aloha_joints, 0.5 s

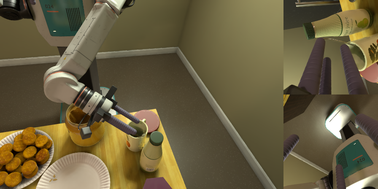R joints 148 38 86 110 97 130 -150, 346 -85 413, 0 0 -100, 0 -100 0, 116. L joints 123 3 38 74 -66 -103 72, 792 205 179, 45 76 -47, -9 -49 -87, 35. Torso joints 729. Camera 1071 124 649, -64 23 -73, 25 97 8
[2.142, 0.051, 0.667, 1.289, -1.159, -1.799, 1.250, 0.30, 2.585, 0.663, 1.502, 1.911, 1.700, 2.271, -2.623, 1.00, 0.729]

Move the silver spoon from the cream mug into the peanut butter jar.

[2.107, 0.080, 0.663, 1.266, -1.212, -1.770, 1.227, 0.30, 2.584, 0.663, 1.502, 1.912, 1.700, 2.269, -2.621, 1.00, 0.730]
